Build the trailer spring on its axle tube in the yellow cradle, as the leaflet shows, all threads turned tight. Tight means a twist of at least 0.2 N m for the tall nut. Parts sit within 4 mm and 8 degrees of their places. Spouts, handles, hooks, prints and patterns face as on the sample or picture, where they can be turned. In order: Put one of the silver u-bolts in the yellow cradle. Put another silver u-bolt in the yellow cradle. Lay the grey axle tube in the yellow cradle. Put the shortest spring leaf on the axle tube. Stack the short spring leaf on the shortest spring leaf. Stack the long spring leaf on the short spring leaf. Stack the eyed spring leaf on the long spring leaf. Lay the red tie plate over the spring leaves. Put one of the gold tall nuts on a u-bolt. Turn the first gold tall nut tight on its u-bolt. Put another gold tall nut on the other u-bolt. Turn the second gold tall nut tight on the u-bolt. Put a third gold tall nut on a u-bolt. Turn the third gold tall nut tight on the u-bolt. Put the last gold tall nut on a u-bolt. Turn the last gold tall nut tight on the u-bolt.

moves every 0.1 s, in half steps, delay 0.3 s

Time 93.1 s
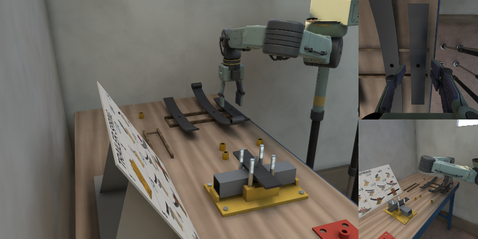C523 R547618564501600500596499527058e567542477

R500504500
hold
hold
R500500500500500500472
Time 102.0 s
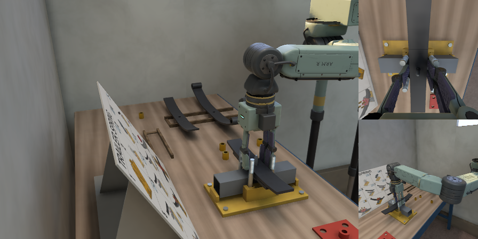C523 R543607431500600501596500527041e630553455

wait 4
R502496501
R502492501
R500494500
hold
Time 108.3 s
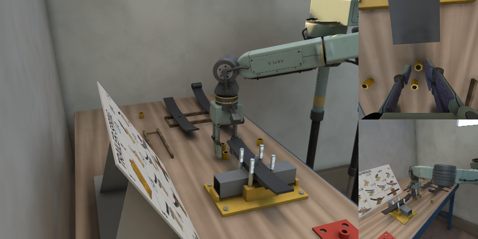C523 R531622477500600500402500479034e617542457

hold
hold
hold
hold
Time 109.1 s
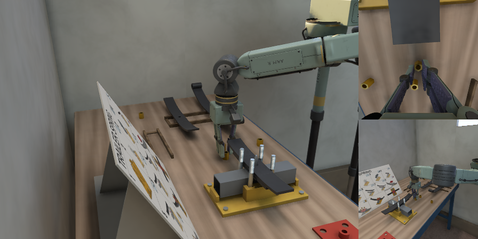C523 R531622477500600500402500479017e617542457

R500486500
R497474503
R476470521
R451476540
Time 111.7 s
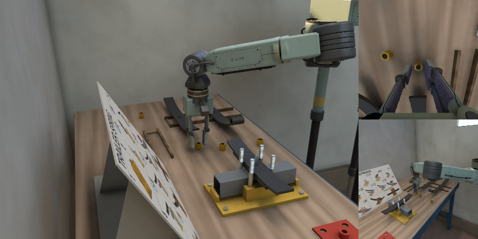C523 R511621494500600500402500479031e595543462

R475466596500496500500
R471480607
R470486613500496500500
R471494611
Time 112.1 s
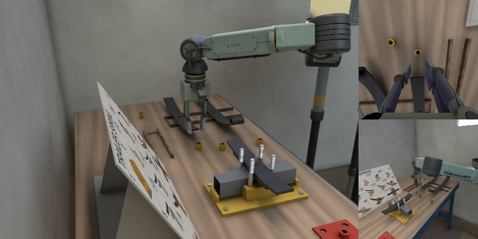C523 R509611503500600500402500478038e591538465

R472498605502496501500
R474502600
R478504590502498501500
R483506573500498500500
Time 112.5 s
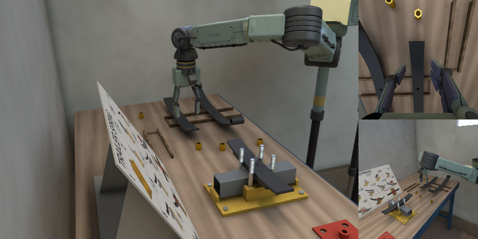C523 R503608527500600499403500475059e576534474

R486506550e467510527
R492504529
R496502514
hold
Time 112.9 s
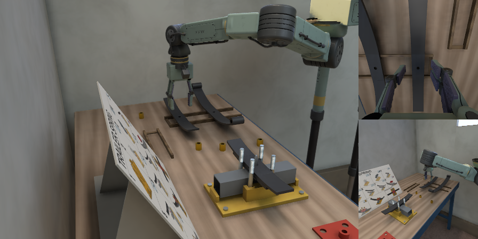C523 R498609546500600500404500473059e563534484

hold
hold
R500510500
R500522500
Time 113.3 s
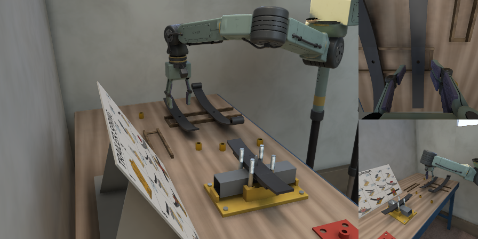C523 R497609550500600500404500473059e560535487

R500536500
R500546500502500501500
R500544500
R500534500
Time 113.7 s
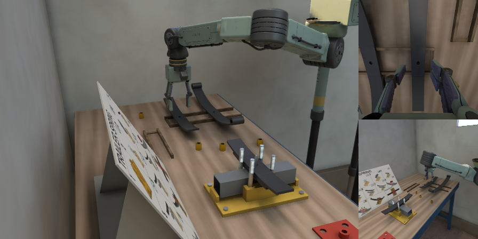C523 R497613550500600500404500473059e560536486

R502522501
R500510500
hold
hold
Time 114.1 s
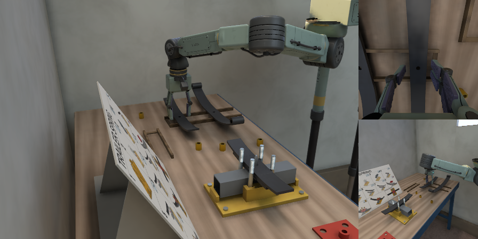C523 R497621550500600501404500473059e559541486

hold
R500500500500500500472
hold
hold
hold
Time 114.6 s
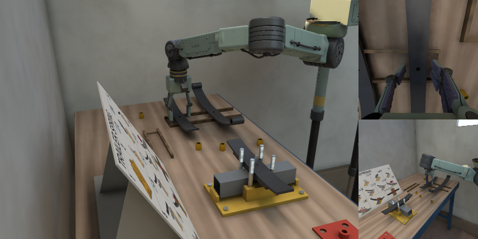C523 R497622550499600501404500473059e558541486

hold
hold
hold
hold
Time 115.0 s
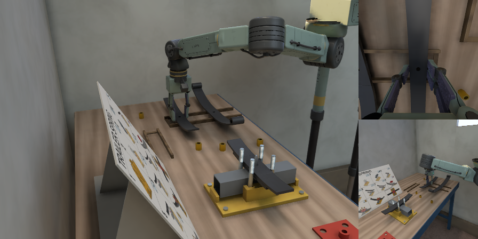C523 R497622550500600501404500473041e558541486

hold
hold
hold
hold
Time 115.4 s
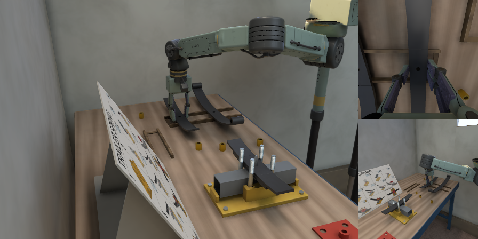C523 R497622550500600501404500473041e558541486

R500486500
R502470496
R506440485
R514414467
R525412439
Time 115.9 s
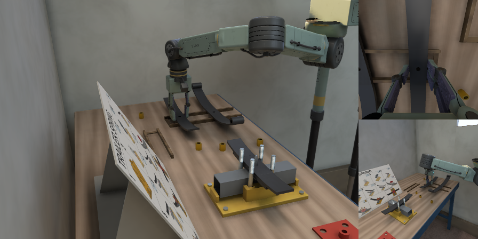C523 R497621550500600501404500473041e559541486

R533422414e570486447
R540438398e576512436
R544448388e584508439
R546458385
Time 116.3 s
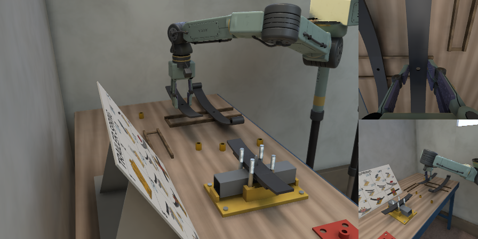C523 R501605540499600501404499473041e567533481

R546466389498498499500
R546470385
R546474383
R547478381
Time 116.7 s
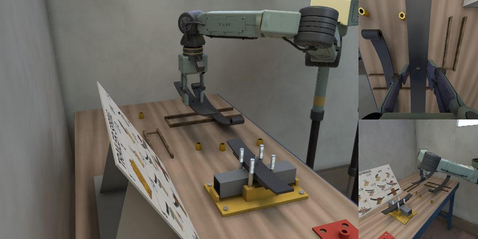C523 R510595517499600501404499473041e585534468

R547482385
R547486385e572516482
R546488383e564518486
R548492379e560514490
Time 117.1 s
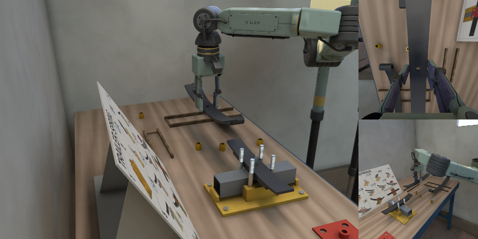C523 R520591491499600501404500473041e604534462

R546494385
R546498385
R545502387
R543506392e530498501
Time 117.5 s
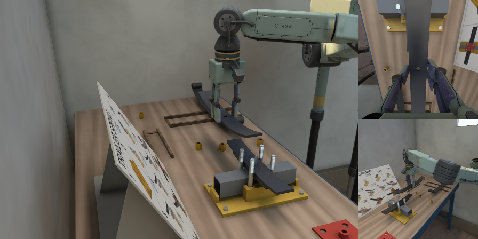C523 R529590469499600501404500473041e619538458

R539508406
R531508426
R520508447
R510504472
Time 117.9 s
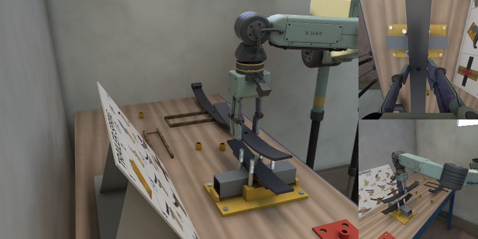C523 R540591442500600501404500473041e628540458

R504500486
hold
hold
hold
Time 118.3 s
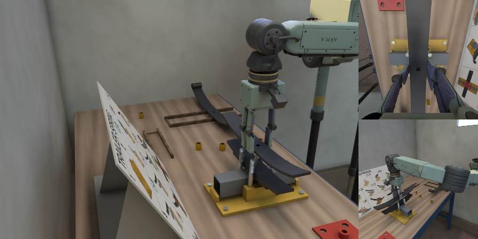C523 R544594431499600501404500473041e631542457

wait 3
R501492503
hold
hold
R500496500
hold
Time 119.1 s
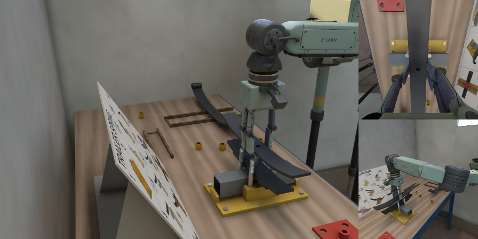C523 R544594431499600501404500473041e631542457

R501498498
R499500497501500498500
R498502499
R500504500
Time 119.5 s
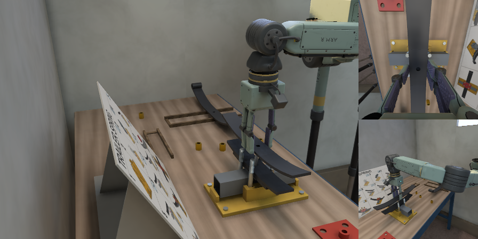C523 R544594431499600501404500473041e631542457

R502504501
R502504501
R500506500
R500506500
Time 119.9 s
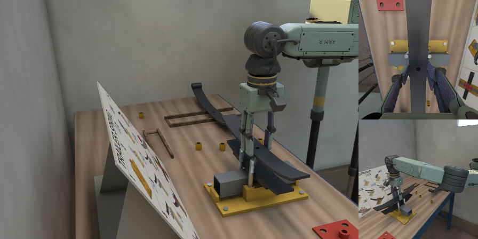C523 R544596431500600501404501473041e630542457

R500506500
R500506500
R500504500
R500504500
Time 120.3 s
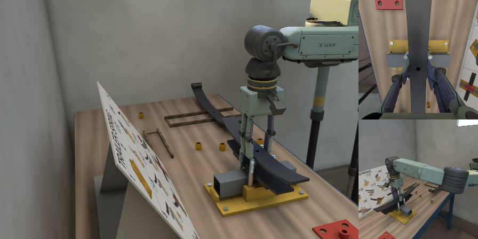C523 R544598431500600501404500473041e630543457

R500504500
R500506500
R500504500
R500504500
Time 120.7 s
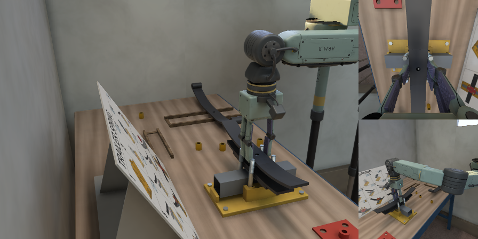C523 R544600431500600501404501473041e630544457

R502504501
R502506501
R500506500
R500504500
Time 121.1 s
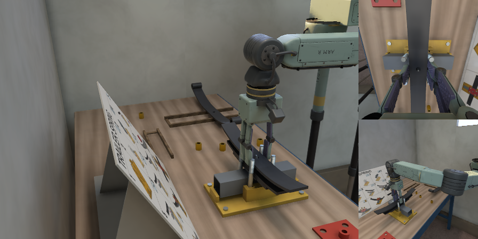C523 R543602431500600501404501473041e630545456

R500504500
R502504501
hold
hold
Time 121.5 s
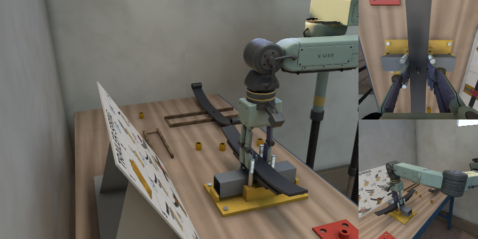C523 R543604431500600501404501473041e630546456

hold
R500496500500500500500
hold
hold
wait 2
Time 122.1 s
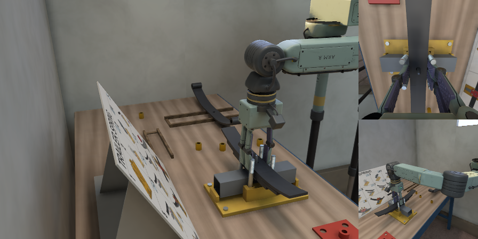C523 R544605431500600501404500473041e631547456

hold
hold
hold
R500500500500500500513
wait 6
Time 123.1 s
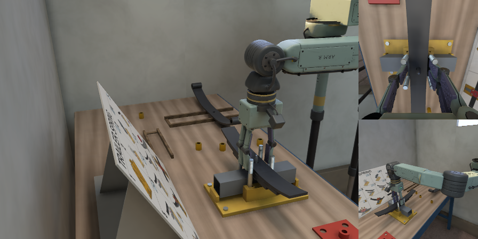C523 R544605431500600501404500473054e631547456

hold
R501496498
R501492498
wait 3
R500492500
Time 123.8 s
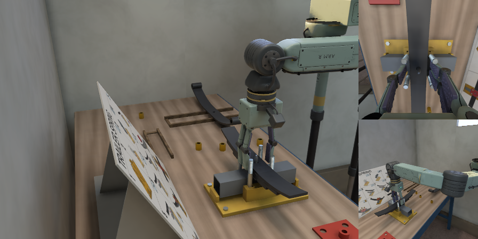C523 R544604431500600501404500473054e631547456

R500478500
R500450506
R495430522500500500480
R486440561
R477464603
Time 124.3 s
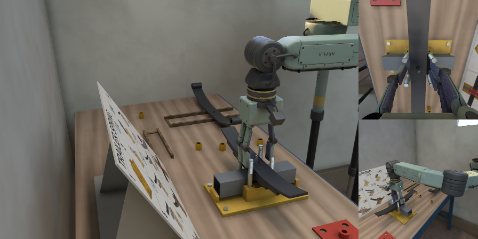C523 R544602431500600501404500473054e631545456

R474484621
R474494626498500499500
R474504626
R474516621
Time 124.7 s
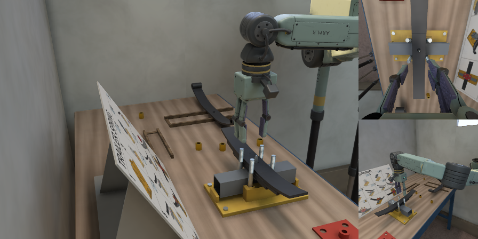C523 R542591440499600501404500473048e630538458

R474532619e460504498
R476548611
R482564586
R487574562
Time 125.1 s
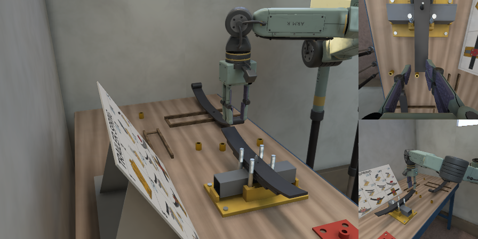C523 R535591470500600499404500473034e625534460

R494568536
R496556516
R498534504
R500516500
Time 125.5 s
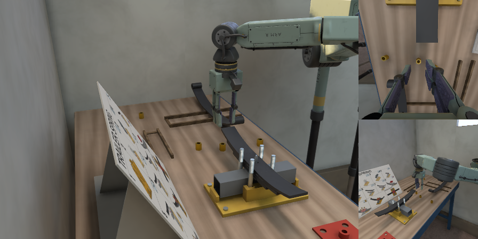C523 R531604489500600499404500473034e616537459

hold
hold
hold
hold
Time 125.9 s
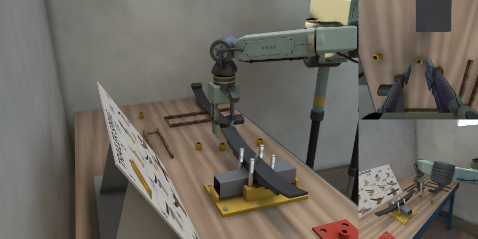C523 R531612491500600500404500473034e614540458

hold
R500504500
hold
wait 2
R498512499
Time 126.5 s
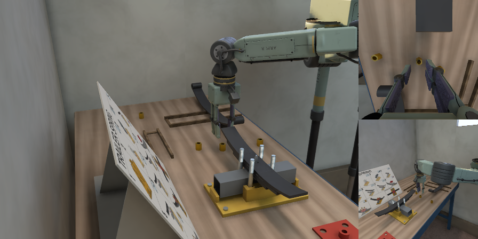C523 R531613491500600500404500473034e615540458

R496526500
R496538500
R498542499
R500532500
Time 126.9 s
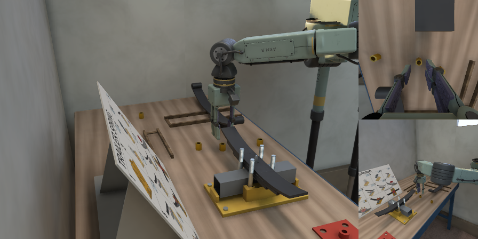C523 R530615491500600500404500473034e614541458

R500514500
R502504501
hold
R500500500
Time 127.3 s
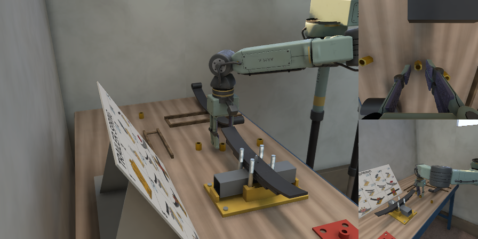C523 R530622491500600500404500473034e613544457

hold
R500500500500500500474
hold
hold
hold
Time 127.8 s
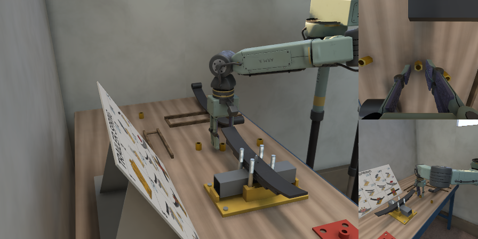C523 R530622491500600500404500473034e613545457

hold
hold
hold
hold
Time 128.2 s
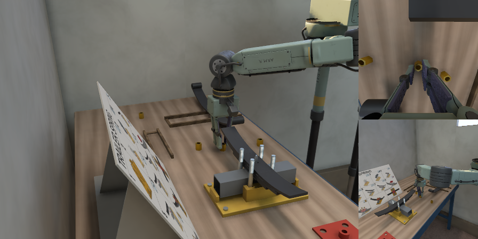C523 R530622491500600500404500473017e613545457

hold
hold
R498484504
R496472516
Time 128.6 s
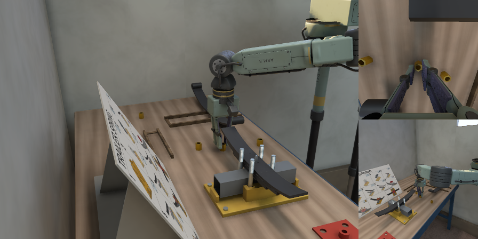C523 R530622491500600500404500473017e613545457

R487478551
R478494584501500498500e440498510
R476504590
R480510574
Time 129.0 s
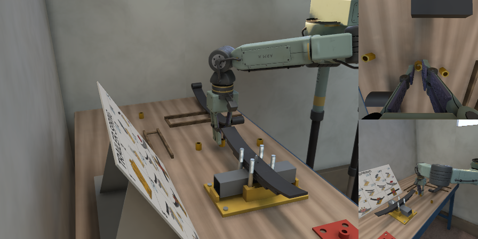C523 R529619494500600500404500472016e612543457

R487508547
R493506523
hold
hold
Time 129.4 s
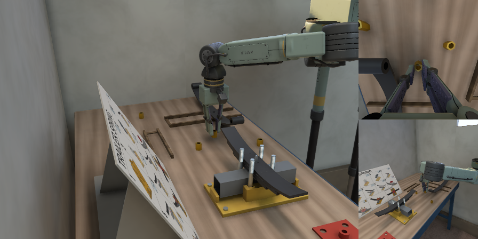C523 R525619510501600500404501473016e599543460

hold
R500500500
hold
R502508501
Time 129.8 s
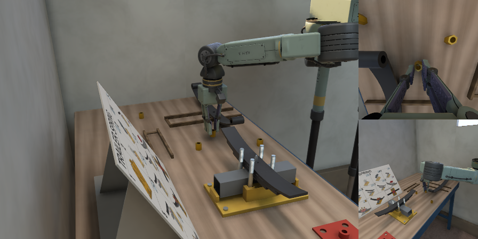C523 R524620513501600500404501473016e597543461

R502514501499500502514
R502512501
hold
hold
hold
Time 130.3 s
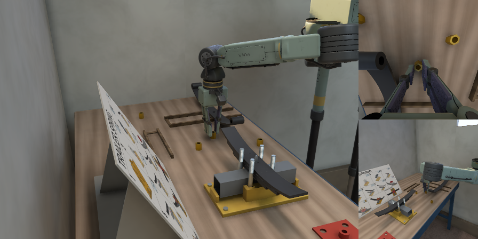C523 R525622513500600500404500473020e597544461

hold
R497486501
R499472502500502500500
R502458512500520500500
R503454523500544500500
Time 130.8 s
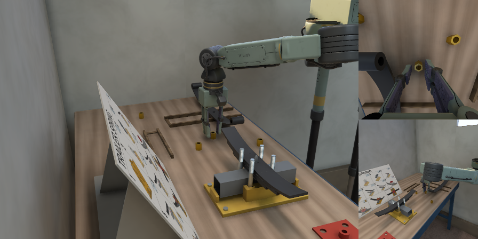C523 R525622513500600500404500473031e597544460

R503460534500566500500
R504474538498578499528
R505484541499582497500e474514505
R504488543501584498500
